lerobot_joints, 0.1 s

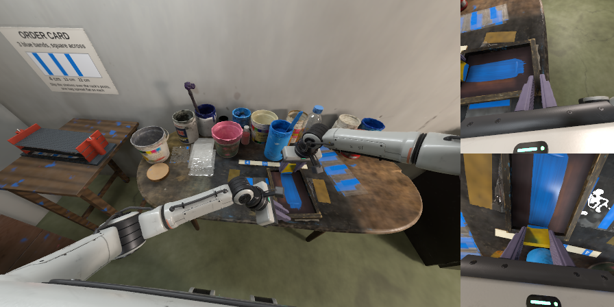R joints 85 32 -114 75 -98 52 -137, 595 -210 43, 25 3 -97, -11 99 0, 51. L joints 35 8 -67 89 50 -55 158, 388 -173 27, 8 -67 -73, -99 -11 0, 14. Torso joints 350. Base. Head 6 47. Camera 149 8 599, 68 7 -73, 10 -100 0
{"right_j1.pos": 85.5, "right_j2.pos": 31.8, "right_j3.pos": -113.8, "right_j4.pos": 75.4, "right_j5.pos": -98.1, "right_j6.pos": 52.4, "right_j7.pos": -137.0, "right_grip.pos": 40, "left_j1.pos": 34.6, "left_j2.pos": 8.5, "left_j3.pos": -66.7, "left_j4.pos": 88.8, "left_j5.pos": 49.5, "left_j6.pos": -55.1, "left_j7.pos": 157.9, "left_grip.pos": 11, "t1.pos": 350.2, "forward.pos": 0.0, "left.pos": 0.0, "turn_left.pos": 0.0, "pan.pos": 5.6, "tilt.pos": 47.1}

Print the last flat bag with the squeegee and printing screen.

{"right_j1.pos": 85.2, "right_j2.pos": 31.6, "right_j3.pos": -113.9, "right_j4.pos": 75.0, "right_j5.pos": -98.5, "right_j6.pos": 51.9, "right_j7.pos": -136.8, "right_grip.pos": 32, "left_j1.pos": 34.7, "left_j2.pos": 8.4, "left_j3.pos": -66.7, "left_j4.pos": 88.6, "left_j5.pos": 49.6, "left_j6.pos": -55.1, "left_j7.pos": 157.8, "left_grip.pos": 0, "t1.pos": 350.1, "forward.pos": 0.0, "left.pos": 0.0, "turn_left.pos": 0.0, "pan.pos": 5.8, "tilt.pos": 47.0}
